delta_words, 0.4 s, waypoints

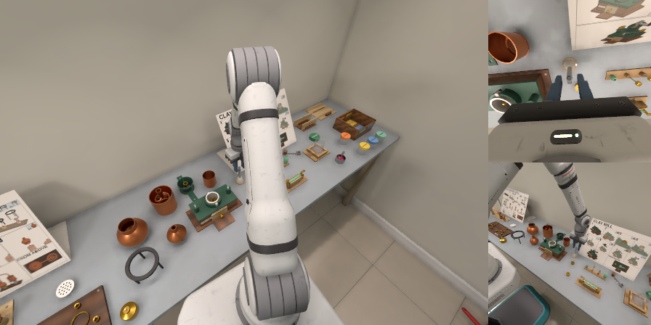R -20 689 623, 0 100 0, 82 0 58, 30. Base. Camera 790, 0 73 69, 100 0 0

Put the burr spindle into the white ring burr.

R right 0 tipaway 1 close 30 B500500500
